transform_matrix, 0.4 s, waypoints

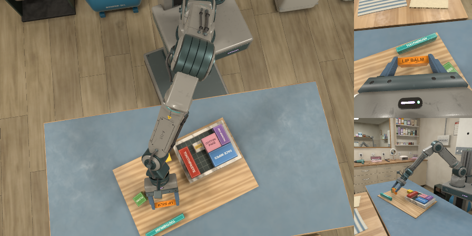R 648 -355 86, 71 -15 -69, -21 -98 0, 78. Base. Camera 564 -270 1105, -19 7 -98, 36 93 -1
matrix: 0.674 -0.207 0.709 0.648 -0.142 -0.978 -0.150 -0.355 0.725 0.000 -0.689 0.086; gripper: 0.078
base: 0.000 0.000 0.000

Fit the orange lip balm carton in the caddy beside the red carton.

matrix: 0.551 -0.620 0.559 0.602 -0.431 -0.785 -0.446 -0.296 0.715 0.005 -0.699 0.101; gripper: 0.076
base: 0.000 0.000 0.001
